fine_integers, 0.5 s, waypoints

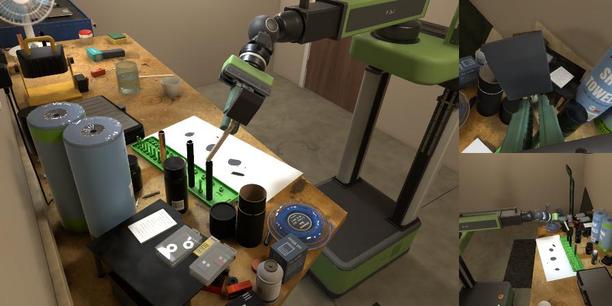R 846 196 202, 67 52 -53, 74 -47 48, 10. Camera 1192 719 572, -45 -68 -57, -85 53 3
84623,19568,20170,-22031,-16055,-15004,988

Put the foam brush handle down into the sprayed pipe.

85312,19310,19958,-23275,-13202,-14491,0
